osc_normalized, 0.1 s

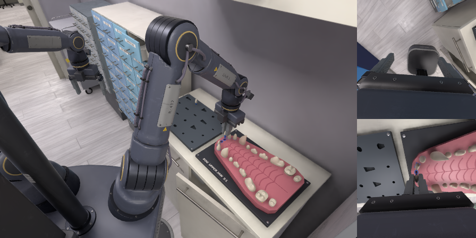R 341 -455 860, 0 0 -100, -77 -64 0, 9. L 456 134 955, 0 0 -100, 0 -100 0, 110. Base. Camera -257 -352 1454, 74 11 -66, 11 -99 -4

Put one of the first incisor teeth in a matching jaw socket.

[0.000, -0.001, -0.008, 0.000, 0.000, 0.000, 0.99, 0.000, 0.000, 0.000, 0.000, 0.000, 0.000, -1.00, 0.000, 0.000, 0.000]
